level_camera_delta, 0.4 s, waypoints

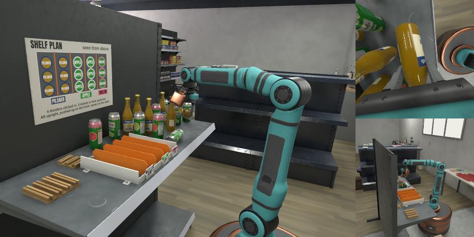R 65 331 1326, -3 100 8, 93 6 -38, 55. Base. Camera 460, 1 26 96, 100 -4 0

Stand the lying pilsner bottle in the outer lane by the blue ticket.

R442458357464499513490 B500500500
